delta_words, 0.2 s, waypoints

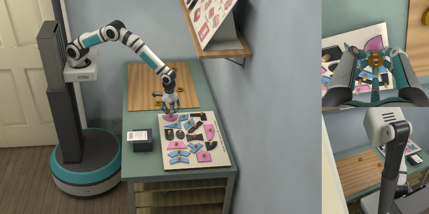R 49 1280 1659, 5 100 1, 89 -4 46, 37, tips 0 -25 146, 25 -8 147, 16 22 146, -16 22 146, -25 -8 147. Base. Camera 1353, 0 60 80, 100 1 0

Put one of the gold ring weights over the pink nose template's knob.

R down 1 tipaway 0 close 15t500512494i482506491m490484490r511486491l518506491
